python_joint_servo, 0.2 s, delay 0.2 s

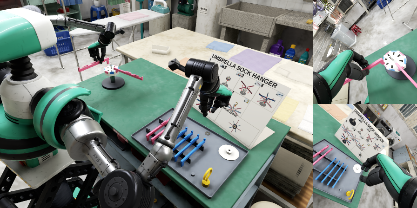R joints 112 114 -69 113 92 -87 9, 333 -526 1132, 0 0 -100, 99 -17 0, 17, tips 15 31 125, 24 63 126, 6 63 126, -10 40 66, -21 39 60. L joints 132 20 -123 85 102 -110 137, 514 176 1047, -9 5 -100, -2 -100 -5, 3, tips 15 -38 124, 24 -56 126, 6 -56 126, -10 -42 56, -22 -42 51. Torso joints 236. Base. Camera -218 -692 1578, 66 44 -61, 56 -83 0
right.servo_j([1.961, 1.982, -1.205, 1.973, 1.613, -1.526, 0.154])
right.gripper.move(0.017)
right.move_thumb(0.015, 0.031, 0.125)
right.move_index(0.024, 0.063, 0.126)
right.move_middle(0.006, 0.063, 0.126)
right.move_ring(-0.010, 0.040, 0.066)
right.move_little(-0.021, 0.039, 0.060)
left.servo_j([2.302, 0.347, -2.144, 1.480, 1.785, -1.916, 2.397])
left.gripper.move(0.003)
left.move_thumb(0.015, -0.038, 0.124)
left.move_index(0.024, -0.056, 0.126)
left.move_middle(0.006, -0.056, 0.126)
left.move_ring(-0.010, -0.042, 0.056)
left.move_little(-0.022, -0.042, 0.051)
torso.move(0.236)
base.move(0.000, 0.000, 0.000)

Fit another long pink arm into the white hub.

right.servo_j([1.961, 1.982, -1.203, 1.973, 1.614, -1.528, 0.154])
right.gripper.move(0.018)
left.servo_j([2.236, 0.348, -2.165, 1.466, 1.772, -1.890, 2.461])
left.gripper.move(0.000)
left.move_thumb(0.016, -0.052, 0.119)
left.move_index(0.022, -0.049, 0.123)
left.move_middle(0.006, -0.049, 0.122)
left.move_ring(-0.010, -0.042, 0.057)
